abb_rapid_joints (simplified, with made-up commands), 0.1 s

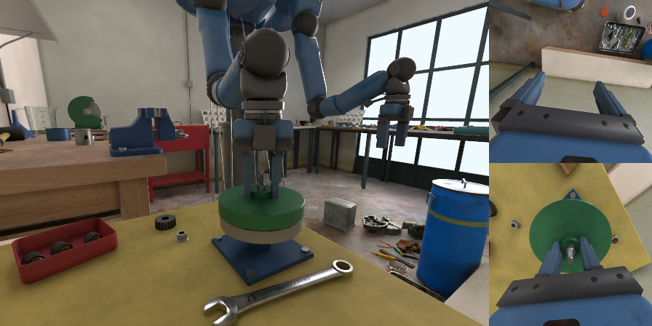R joints 12 26 74 0 -100 16, 583 -321 120, 0 -1 -100, 47 88 0, 37. L joints 3 12 104 0 -115 -3, 493 237 163, 0 0 -100, 0 100 0, 94. Torso joints 834. Base. Camera 906 -532 248, -86 47 -20, 48 88 1
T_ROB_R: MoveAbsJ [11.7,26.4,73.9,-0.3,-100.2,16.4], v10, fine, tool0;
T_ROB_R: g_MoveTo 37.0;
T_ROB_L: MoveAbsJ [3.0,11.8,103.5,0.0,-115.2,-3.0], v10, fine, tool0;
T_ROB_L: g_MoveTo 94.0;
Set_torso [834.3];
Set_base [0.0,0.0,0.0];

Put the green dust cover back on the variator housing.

T_ROB_R: MoveAbsJ [11.7,26.5,73.7,-0.3,-100.2,16.4], v10, fine, tool0;
T_ROB_R: g_MoveTo 52.0;
